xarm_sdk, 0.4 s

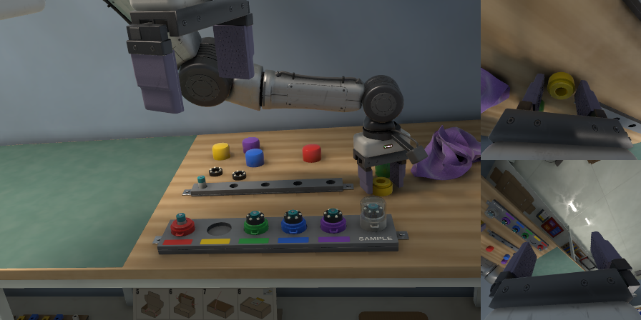R 446 49 383, 0 0 -100, 0 -100 0, 94. L 409 573 23, 0 0 -100, -66 -75 0, 54. Base. Camera 752 -289 500, -57 71 -41, 80 58 -11
right.set_servo_cartesian([446.2, 49.5, 382.5, 180.0, 0.0, 0.0])
right.set_gripper_position(850)
left.set_servo_cartesian([409.0, 573.0, 23.0, -179.9, 0.0, -41.6])
left.set_gripper_position(490)
base.move(0.0, 0.0, 0.0)

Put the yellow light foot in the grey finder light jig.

right.set_servo_cartesian([446.5, 49.5, 382.4, 180.0, 0.0, 0.0])
left.set_servo_cartesian([409.0, 572.9, 23.0, -179.9, 0.0, -41.6])
